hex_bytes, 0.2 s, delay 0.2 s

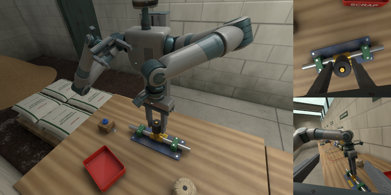R -150 260 645, 67 7 -74, -72 31 -62, 128. L 8 483 400, 0 100 0, -82 0 57, 53. Base. Camera 584, -5 62 78, 100 7 0

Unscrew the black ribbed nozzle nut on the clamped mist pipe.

8008008008008008000008078028007EB7FCD3595E800800800
